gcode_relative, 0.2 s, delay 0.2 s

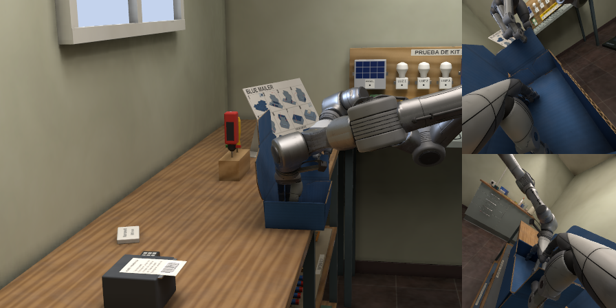R 595 -100 125, 12 40 -91, 24 88 42, 26, tips 15 21 122, 17 78 124, 6 48 80, -11 44 71. L 657 34 16, 2 -2 -100, -17 98 -3, 104, tips 9 10 132, 25 -112 135, 6 -113 135, -11 -113 132. Base. Camera 423 1776 566, 22 -95 -21, -98 -22 -3

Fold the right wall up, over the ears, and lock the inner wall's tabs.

T1 G91 G1 X4.3 Y-32.0 Z13.7 A3.4 B-0.4 C1.4 S20.1
T1 M100 (thumb) 0.1 2.8 0.3
T2 G91 G1 X0.0 Y0.3 Z0.0 A0.0 B0.0 C0.0 S103.0
